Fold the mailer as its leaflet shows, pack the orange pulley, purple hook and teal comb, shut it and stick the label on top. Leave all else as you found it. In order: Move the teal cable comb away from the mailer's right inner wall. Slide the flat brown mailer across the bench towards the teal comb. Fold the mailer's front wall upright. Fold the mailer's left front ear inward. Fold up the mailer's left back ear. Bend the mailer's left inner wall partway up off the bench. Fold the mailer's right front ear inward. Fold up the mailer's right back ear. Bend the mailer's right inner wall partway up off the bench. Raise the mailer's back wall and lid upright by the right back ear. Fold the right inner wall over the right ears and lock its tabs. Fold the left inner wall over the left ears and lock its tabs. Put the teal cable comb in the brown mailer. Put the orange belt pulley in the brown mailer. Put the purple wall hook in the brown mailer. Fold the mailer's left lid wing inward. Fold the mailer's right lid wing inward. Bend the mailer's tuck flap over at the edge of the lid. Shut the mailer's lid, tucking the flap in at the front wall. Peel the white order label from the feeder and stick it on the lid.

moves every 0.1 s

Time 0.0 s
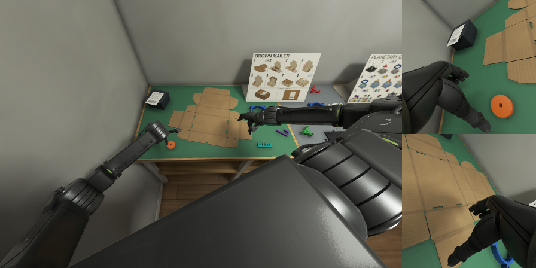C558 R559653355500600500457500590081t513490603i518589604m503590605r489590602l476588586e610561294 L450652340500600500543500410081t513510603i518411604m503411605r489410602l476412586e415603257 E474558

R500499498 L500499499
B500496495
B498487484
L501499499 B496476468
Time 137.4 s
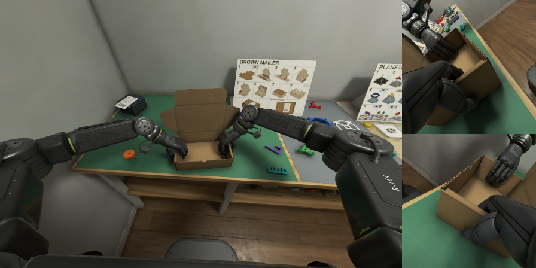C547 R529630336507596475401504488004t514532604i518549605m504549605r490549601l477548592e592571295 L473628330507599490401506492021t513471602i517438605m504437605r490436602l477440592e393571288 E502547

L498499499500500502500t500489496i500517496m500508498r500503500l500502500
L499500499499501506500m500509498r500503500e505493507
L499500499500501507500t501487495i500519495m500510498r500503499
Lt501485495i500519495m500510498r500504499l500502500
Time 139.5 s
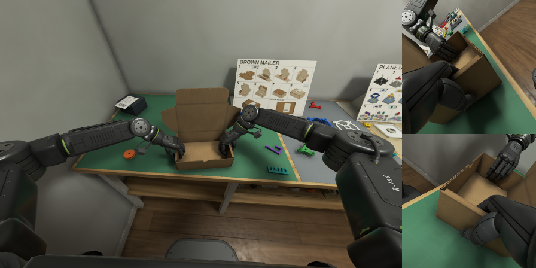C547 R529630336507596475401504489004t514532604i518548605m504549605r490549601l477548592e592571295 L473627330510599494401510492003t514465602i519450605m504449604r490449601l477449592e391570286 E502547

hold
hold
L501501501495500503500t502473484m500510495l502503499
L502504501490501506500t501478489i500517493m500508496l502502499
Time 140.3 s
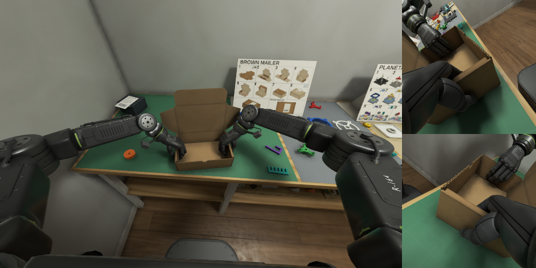C547 R529630336507596475401504488004t514532604i518548605m504549605r490549601l477548592e592571295 L473628330501598478400500493004t513467603i518450605m503450603r489449601l478449591e396571291 E502547

L501512500t499490496m500503499
L501513499496500501500t499491497i499508497m500502500
L500514499496500501500i500507498l500501500
L500515499i500506498
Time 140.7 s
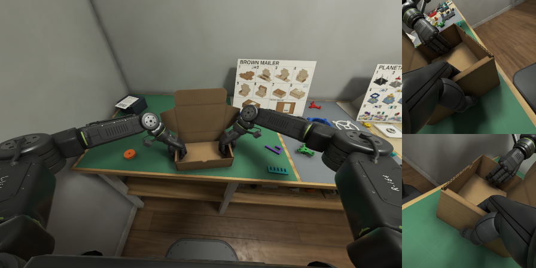C547 R529630336507596475401505488004t514532604i518548605m504549605r490549601l477548592e592571296 L473630330500596474400498493005t513469603i517452604m503451603r489450601l477449592e398572293 E502547

L499515499496500501500t502487495m500501500
L499514499t502487495l500501500
L499513499e503502502
Lt501488496r500499501
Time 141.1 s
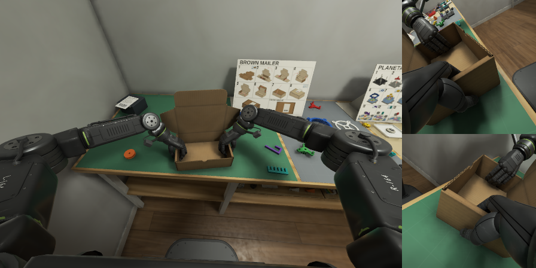C547 R529630337507596475401505488004t513532604i518548605m504549605r490549601l476548592e591571296 L473630331499597474400498494005t513469603i518452604m503451604r490450601l476450592e399572294 E502547

Ll501501500
hold
hold
R501506498496501501500t501511496i499494498m500497499r500499500l501499500 L500509498496499500500t500494498i500502499m501500500r500499500
R500504498496502503500t501500500i500499500m500499500r500499500l500500501 L501505498496499499500t500499500i500500501m500499500r499500500l500499500
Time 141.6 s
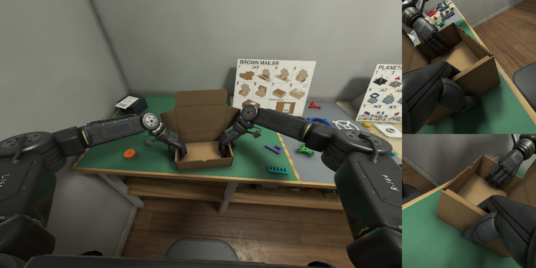C547 R529630337507596475401505488004t513532604i518548605m504549605r490549601l476548592e591571296 L474630331499597474400498494005t513469604i518452604m503451604r490450601l477451592e399571294 E502547

R501501498497502503500t500499500i500501500m500501500r500501500l500501500 L501501498497499498500t500501500i500499500r500499500l500498500
R501498498499502504500t500499500i501502500m500502500r500502500l500502500 L501498498498499497500t500501500i500498500m499498500r500498500l500497500
R502495498501503504500t500500499i500503500m500503500r500503500l500503499 L501494497501497497500t500501499i500497499m500497500r500497500l500497500
R502488497504505504500t500499499i500503500m500503500r500504500l500504500 L500488497504495498500t500502499i500497500m500497500r500496500l500497500
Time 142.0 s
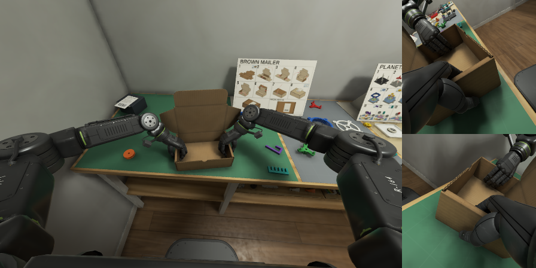C547 R529629335504597474401501490010t513528604i518551605m504551605r489551601l476550592e593571293 L474629329502597474400500492011t513472604i518449604m503449604r490448601l476448592e397571292 E502547

R502470496508508504500t500491500i500508500m500509500r500509500l500511500 L500471496508492498500t500510500i500491501m500491501r500491501l499489500
R502453496510510503500t500484500i500514500m500514500r500513501l500512500e526475485 L499454496510489499500t500516500i500485501m500486501r500488501l500484500
R506445497511513503500t500482500i500517500m500516500r500517501l500516500 L497445496511486500500t500519501i500481501m500483501r500482501l499482500
R512447499511515503500t500482500i500518500m500518500r500515501l500518499 L493447497510483501500t500519501i500481501m500482501r500482501l501483498
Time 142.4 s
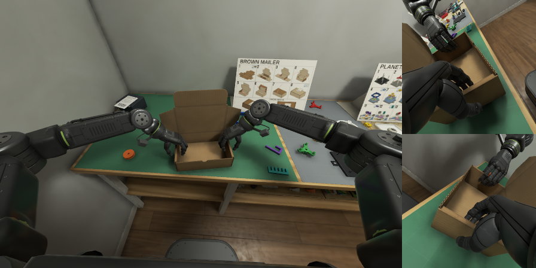C547 R529618335498599484400498500038t513514604i518565605m504565605r489565602l476564592e601565289 L473618329505599484402502482040t513487604i518434605m503434605r490434602l476432592e391565287 E502547

R524461503510518503500t500487500i500513500r500513500l501514498 L487462499507480501500t500518500i500482500m500481500r500481500l501485496
R535475506508521504500 L481478499504478501500t500515499i500486499m500484500r500484500l501488495
R543485508506523504500l501503499 L477490500502476501500r500491500e482490477
R545490509506524504500 L475494500501475501500e483491477
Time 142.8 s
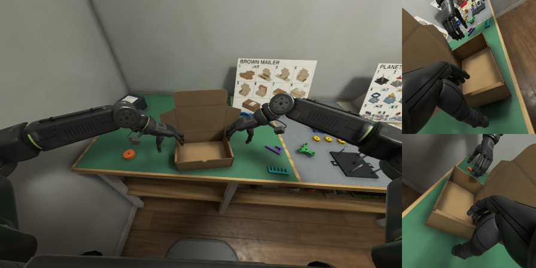C547 R539608337492600495402493521063t513502604i518577605m504577605r489577602l477576591e611561279 L468608329506599492409503459080t513506604i518415605m503414605r489413602l477416588e385560280 E502547

R546492510506524504500 L474496500501475501500e484491477
R545493511506524504500 L473497500501475501500t500501500i500499500l500498499
R542494516506524504500 L473496500501475501500
R537496521506524504500e511496481 L474496500501475502500
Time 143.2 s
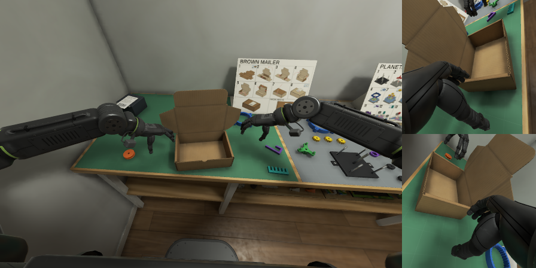C547 R551605341488599503410488543063t513502604i518577605m504577605r489578602l477579590e619560268 L461607330507600495421502438081t513508604i518413605m503413605r489413603l477415587e379557272 E502547

R529500532506524503500 L474497500500475502500
R520504542505524503500 L474497501500475502500
R511509553505524503500 L473497501500475502500
R503512562505524503500 L473496501501475502500
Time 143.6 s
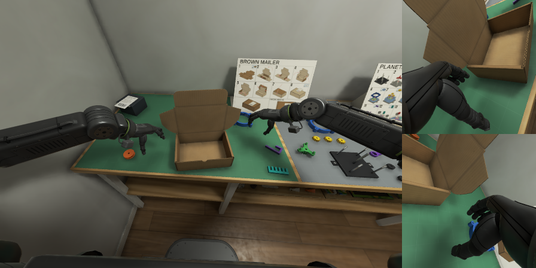C547 R560605352486598512425482564063t513502604i518577605m504577605r489578602l477579590e618559269 L452606330506600497441501419081t513509604i518413605m503413605r489413603l477414587e376556266 E502547

R497514566505523503500 L473496501501475502500
R495515568505523502500e466506544 L474497501501475501500
R494516569505523502500e461506544 L473498502501475501500
R494515570505523502500e454505547 L474499502501475502500
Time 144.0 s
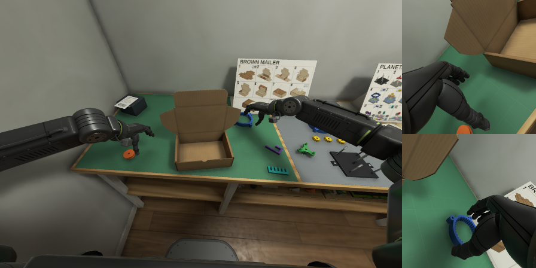C547 R560610373487597519445476580063t513502604i518577605m504577605r489578602l477579590e609562281 L444605331505600499466501406081t513509604i518413605m503413605r489413603l477414587e374556261 E502547

R493515570506523502500e448509546 L474500502501475502500
R493514566506521502500e444511542 L474500503501475502500
R495510547504516501500 L473501504501475502500
R497505526503509501500 L473502504501475502500
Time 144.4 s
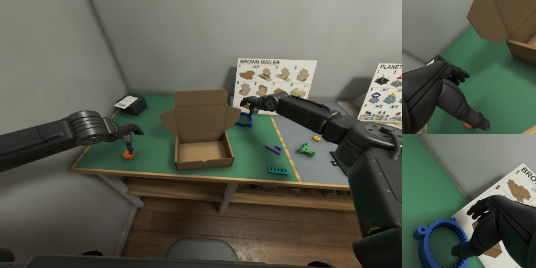C547 R559615397490596527468471590063t513502604i518577605m504577605r489578602l477579590e594564294 L434605332503600501496501400081t513509604i518413605m503413605r489413603l477414587e374556259 E502547

L474502504501475502500
L474502505501475502500
L474503506501475502500
L474504506501475502500
